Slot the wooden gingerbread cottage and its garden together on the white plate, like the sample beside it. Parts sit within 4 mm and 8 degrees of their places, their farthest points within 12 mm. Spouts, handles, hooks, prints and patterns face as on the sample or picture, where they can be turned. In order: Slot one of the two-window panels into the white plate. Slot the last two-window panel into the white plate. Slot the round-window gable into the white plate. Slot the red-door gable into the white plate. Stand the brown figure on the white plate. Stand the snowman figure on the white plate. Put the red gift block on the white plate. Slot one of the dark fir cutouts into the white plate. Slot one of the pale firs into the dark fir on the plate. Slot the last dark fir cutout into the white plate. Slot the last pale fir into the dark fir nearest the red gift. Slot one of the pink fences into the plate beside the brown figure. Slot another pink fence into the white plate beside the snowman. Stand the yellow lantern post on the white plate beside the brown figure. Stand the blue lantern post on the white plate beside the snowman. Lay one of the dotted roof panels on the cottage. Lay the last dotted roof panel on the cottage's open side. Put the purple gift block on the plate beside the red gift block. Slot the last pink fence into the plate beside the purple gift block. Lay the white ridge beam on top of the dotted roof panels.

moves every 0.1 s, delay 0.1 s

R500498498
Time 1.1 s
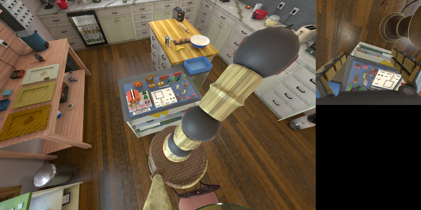C560 R619677363500600500420500439132e561541308

B501496500
B504487500
B508474500
B511462500
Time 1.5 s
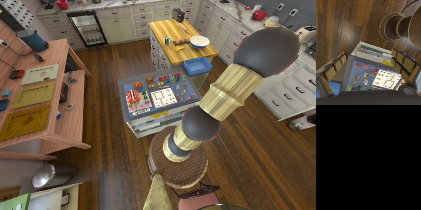C560 R620676364500600500420500439132e562540309

B514452500
B515446501
B516444501
B516446500
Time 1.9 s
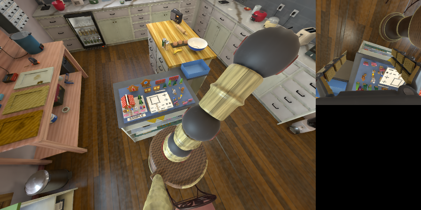C560 R620677363500600499420500440132e560541305

B515451500
R496497496 B512458500
B508469500
B505482500
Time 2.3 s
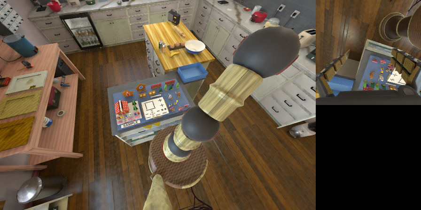C561 R618677362500600499420499439132e559540304

hold
hold
hold
hold
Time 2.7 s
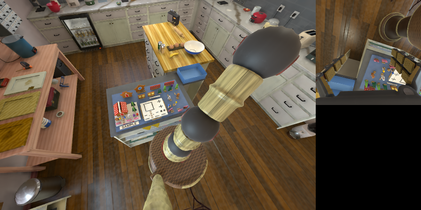C560 R618677362500600500420500440132e560540306

hold
hold
hold
hold
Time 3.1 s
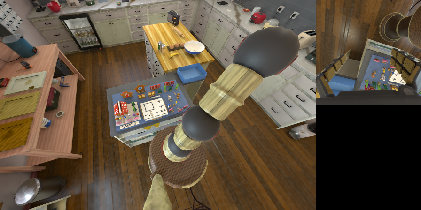C561 R619677363500600499420499439132e561541308

hold
R488497500500501500460
R477497504500502500460
R465495508500503500460
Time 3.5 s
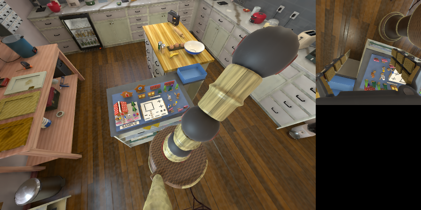C560 R616677364500600499420499440132e560540308

R456493509500504500500
R450494510500505500460
R448494510500505501460
R448494510501505501460
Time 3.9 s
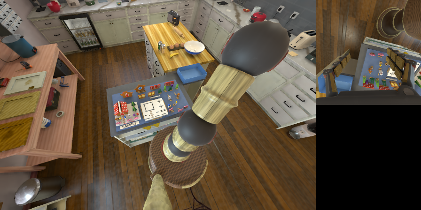C560 R598675369501600499416500446107e551537306

R449495510501505501460
R448495510500505501460
R448495510500504501460
R448495510500504501460
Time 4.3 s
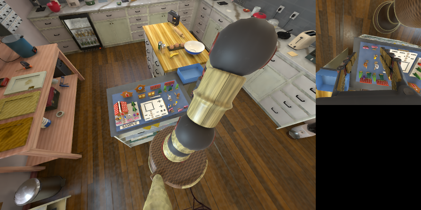C560 R577673374501600499412501452070e542535304

R448495510500505502460
R447496510500505502466
R447497510501505501500
R447497510501505501500
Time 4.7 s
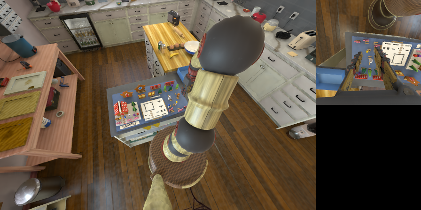C560 R555672379501600499409500458034e536534303

R448497509500505501500
R448497510500505501500
R448497510500505502500
R451498510501505502500
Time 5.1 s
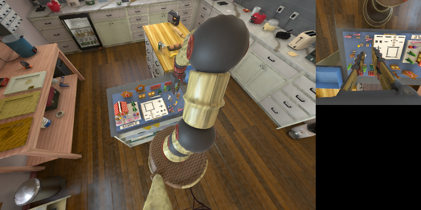C560 R534671384502600499406501465022e530534304

R455498509501504501500
R463498506500503501500
R473498505500503501500
R486499502
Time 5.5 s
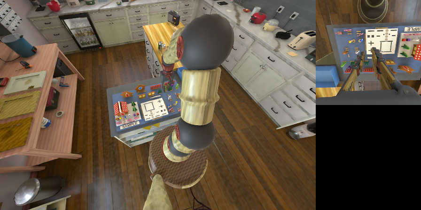C561 R517671388501600499404501470022e526535307

hold
R500498499
R501498499
hold
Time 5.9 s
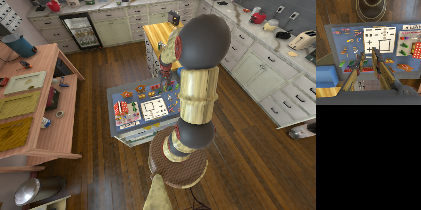C561 R514671389501600500404501472022e524535308

hold
R500498499
R500497498
hold
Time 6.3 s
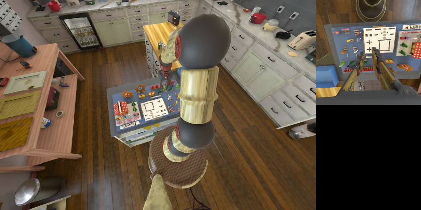C561 R515671389501600499404500472022e525535308

hold
hold
hold
R500500499
R500504499e499505503
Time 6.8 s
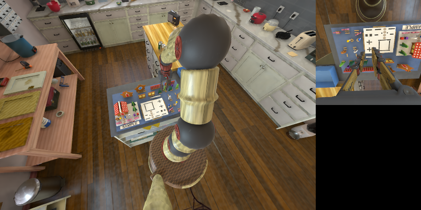C561 R514671389501600499404500472022e525535308

R500509498e499511503
R501514498e500517502
R501519498e500520503
R500524498e499522506
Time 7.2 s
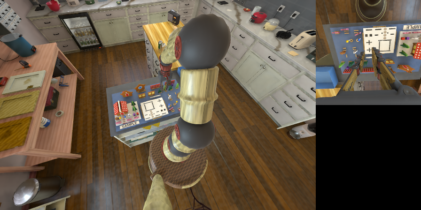C561 R514672389501600499404500472022e525535308

R500522498e499521505
R500519499e499520503
R500516499e500520502
R500517498e499520502
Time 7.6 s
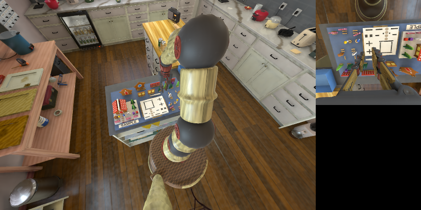C561 R514673388501600499404500472022e524536309

R500517498e500520502
R500518499e500520503
R500517499e500520503
R501517499e500520503
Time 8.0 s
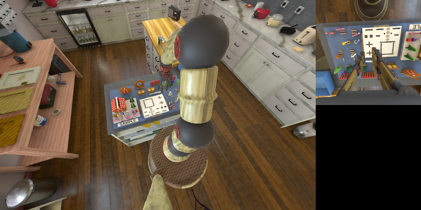C561 R514673389501600499404500472022e524536309

R501517499e500520502
R500517499e500520502
R500517498e499520502
R500517498e499519502
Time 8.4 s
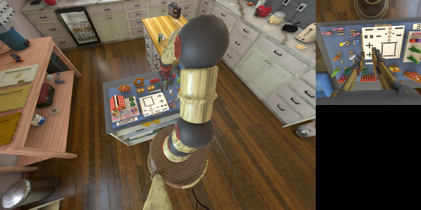C561 R515673389501600499404500472022e524536309

R500516498e500519502
R500517499e499519503
R500517499e499519503
R500517499e500519503
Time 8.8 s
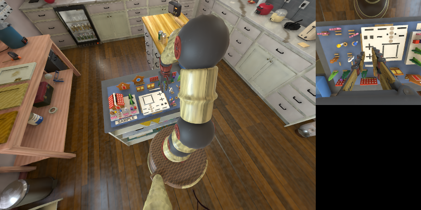C561 R514673389501600499404500472022e524536309

R500515499e500519502
R500516499e500519502
R501516499e500519502
R501517498e500519502
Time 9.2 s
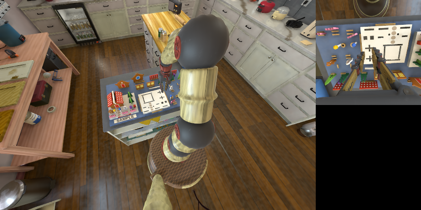C561 R514673389501600499404500472022e524536309

R500514499e500518501
R500509499e500516499
R500503499e500511498
Re500505500
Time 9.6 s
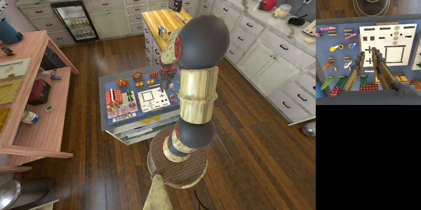C561 R514672389501600499404500472022e524536309

hold
hold
hold
R496495501500506500500
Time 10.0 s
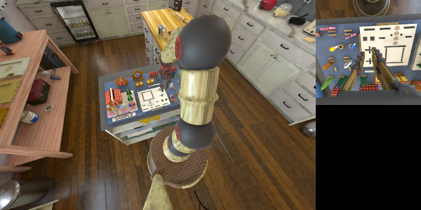C560 R514671389501600500404500472022e525535308

R492491504500512500500
R486491508500517500500
R481494510500518500500
R476496513500519501500
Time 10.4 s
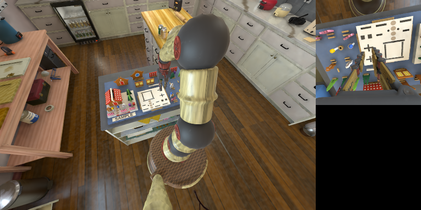C560 R511669391501600499401501486022e523535309

R474496515500519501500
R473498515500519500500
R473499515501519500500
R472500516501519501500
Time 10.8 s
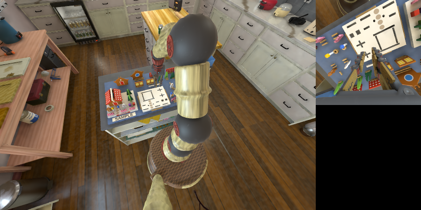C561 R501668397501600499401501514022e520537314

R472500517501519501500
R472501517500519500500
R471501517500519500500
R471502517501519501500
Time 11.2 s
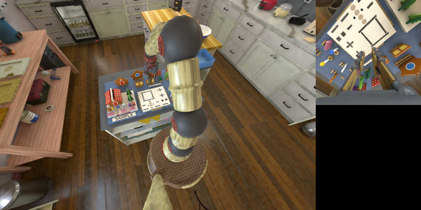C561 R489668405501600499409501541022e515541322

R471503516501519501500
R472504515501519501500
R472505516501518501500
R472506516501518501500
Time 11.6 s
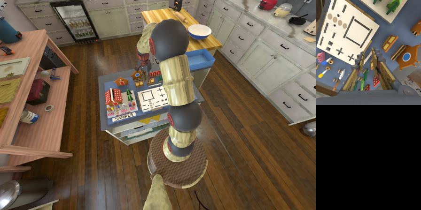C561 R477670412500600500424501565022e509545329

R473506516500519500500
R475507515500519500500
R476509513501519501500
R480512511501519501500
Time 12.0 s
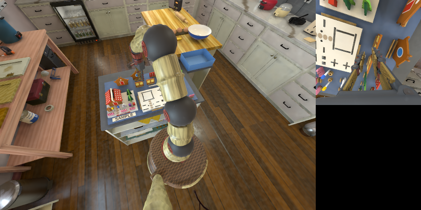C561 R466674419501600499444501583022e503551336

R483514509501518501500
R490515506501513501500
R496514502501508500500
R500507500
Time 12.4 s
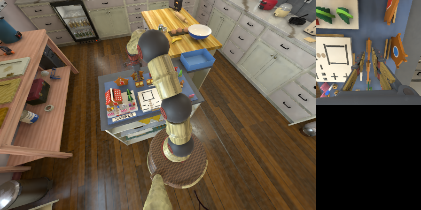C561 R459680424500600500466500594022e498557341

R501501499
R501498499
hold
R500500499
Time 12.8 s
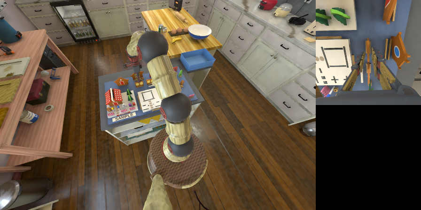C561 R458682424500600500469500595022e498558342

R500503499500501501500
R500508499500502501500
R501514499500502500500
R501518499
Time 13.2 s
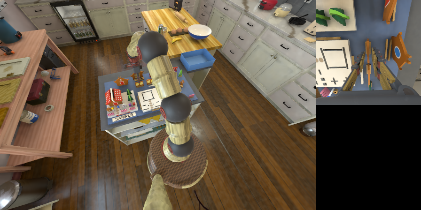C561 R458684424500600500470499595022e497559343

R501518499
R500514499500500501478
R501509499
R501506499
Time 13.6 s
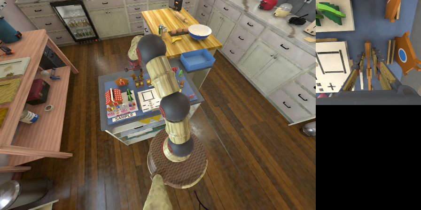C561 R458692424500600500471500596022e496562345

hold
hold
hold
hold
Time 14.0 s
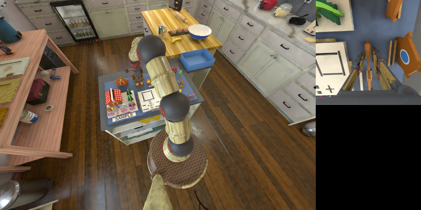C561 R458694424499600500471500596022e496563346

hold
hold
hold
hold
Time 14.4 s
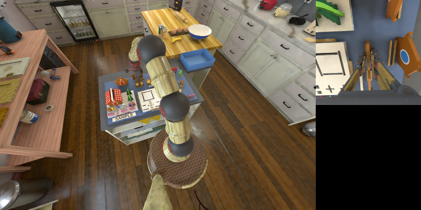C561 R458694424499600500471500596008e496563346

hold
R501489499
R501480498500498500500
R501474496501492499500
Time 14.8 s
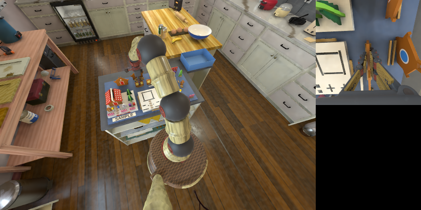C561 R459692424499600500471500596007e496562345

R503476492500485499500
R503479488500481499500
R504484486500481500500
R505487485500481500500
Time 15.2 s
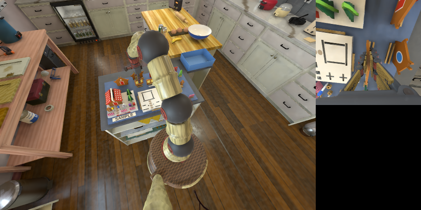C561 R459683420500600501451500587007e498557341

R506489484500481500500
R506491483500481499500
R506492482500481499500
R506494481500481500500
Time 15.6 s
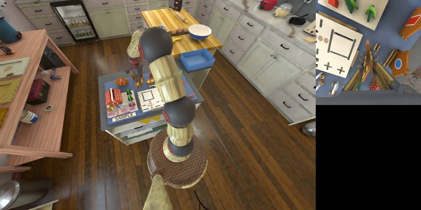C561 R461679414501600501429500570007e500552335

R506494481500481500500
R506495482500481500500
R506496482501481500500
R506498482500481500500
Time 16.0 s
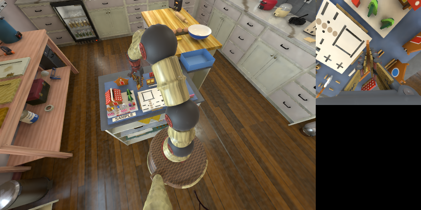C561 R463677407500600502412499547007e502548329

R506498482500481500500
R506499482500482500500
R506500482501482500500
R506501483501481500500
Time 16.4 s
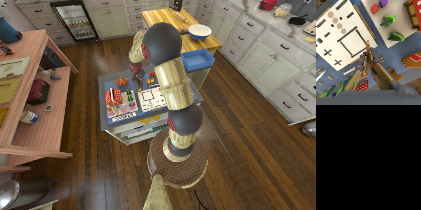C561 R466678399499600502402499522007e505545324

R506502483500481500500
R506504484500481500500
R505506485500481500500
R504509487500481500500
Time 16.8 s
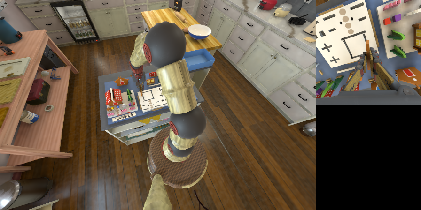C561 R468679393499600503400499494007e506543319

R504512490501482501500
R503515493500487501500
R502514497500494500500
R501508499500498500500
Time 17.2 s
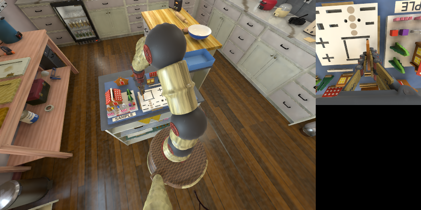C560 R468685389497600503404498472007e506543319

hold
R501498499
hold
hold
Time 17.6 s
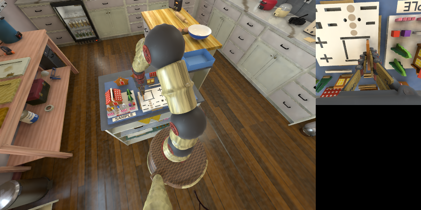C561 R468687389497600503404498471007e506544320

hold
R500501500501500499500
R500502499
R501504499
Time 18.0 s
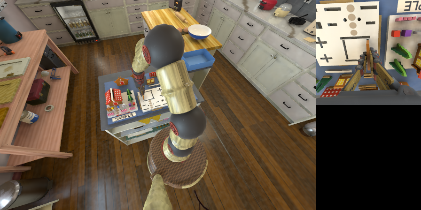C561 R468688389498600504404499471007e505544320

R501503499
R502502498
R501500497
R501501498499500500500
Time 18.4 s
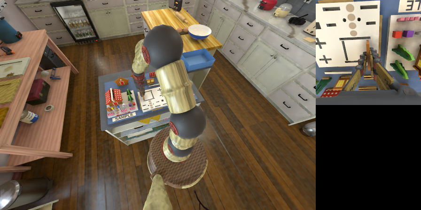C561 R469689389498600504404499471007e505545321

R500503500497500499500
R500506501496500499500
R500507501497500499500
R500507500
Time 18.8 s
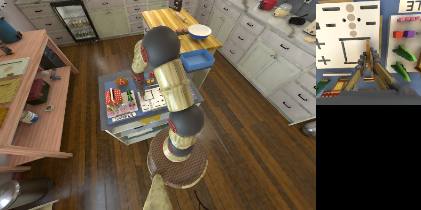C561 R468691389499600500404499471006e504546323

R501505500
hold
hold
R501502499500500500514
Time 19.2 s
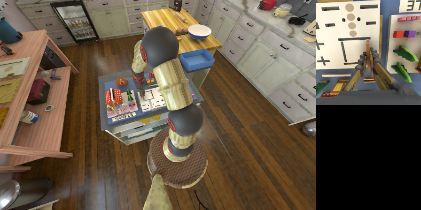C560 R468692390500600499404499471006e503548326

R501500499
R501499499
hold
hold
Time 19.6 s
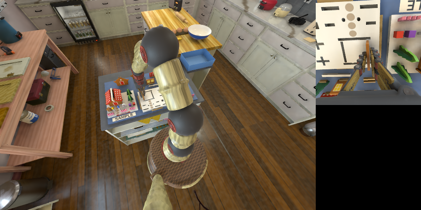C561 R468692389500600499404500471015e503547325

hold
hold
hold
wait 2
R501498500
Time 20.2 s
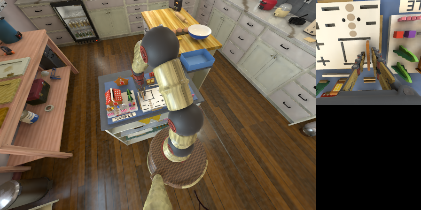C561 R468692389500600499404499471021e503547325

hold
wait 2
R501488499
R501477499500501500500
R502469501500504500500
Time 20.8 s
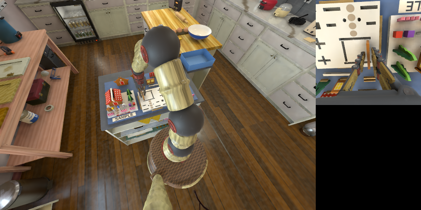C561 R469689389500600499404499471021e504547324

R502469502500508500500
R504474508500513500500
R506480512500518500500
R507486516500520500500
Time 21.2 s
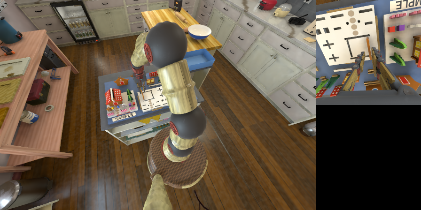C560 R469678392500600499401499485021e507542319

R507489518500520500500
R508491519500519500500
R509492520500519500500
R510493520500520500500
